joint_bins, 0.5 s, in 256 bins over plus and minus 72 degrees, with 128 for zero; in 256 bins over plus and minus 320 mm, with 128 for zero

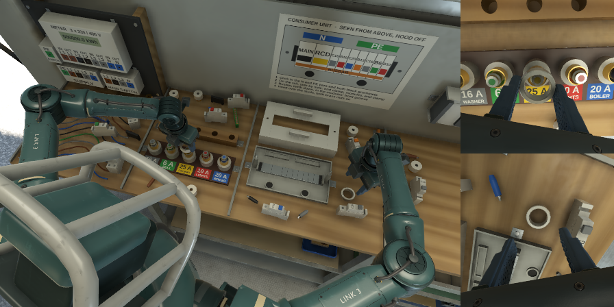R joints 88 44 -98 62 -87 82 -115, 576 -359 100, 0 0 -100, -74 -68 0, 57. L joints 93 44 -104 105 83 -74 60, 470 177 96, 12 -1 -99, -6 -100 0, 44. Torso joints 383. Base. Camera 58 -196 943, 45 23 -86, 44 -90 -1

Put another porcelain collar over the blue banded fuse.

121 126 128 123 127 121 126 132 128 128 128 128 128 128 128 78 128 128 128 128
